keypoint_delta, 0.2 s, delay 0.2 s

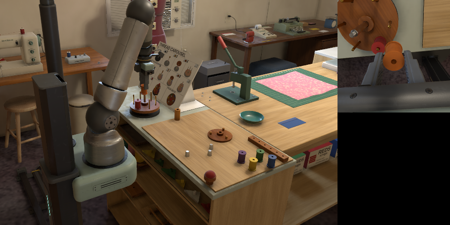R -100 612 1548, 0 100 0, 52 0 -85, 31. Base. Camera 786, 1 44 90, 100 -3 0

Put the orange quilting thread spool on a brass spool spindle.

R459492567515501475483501527 B500500500
